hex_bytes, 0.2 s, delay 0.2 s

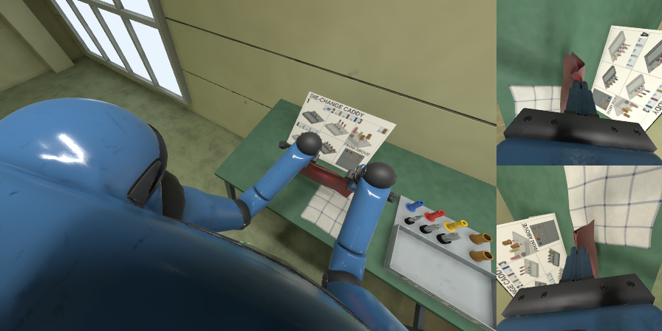R 405 624 317, 24 90 36, -50 43 -75, 3. L 238 623 427, 24 90 37, 50 -44 75, 3. Base. Camera 839, 0 84 54, 100 0 0

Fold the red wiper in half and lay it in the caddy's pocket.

A4D7D7824800800800FFF5AE82C826800800800FFF800800800
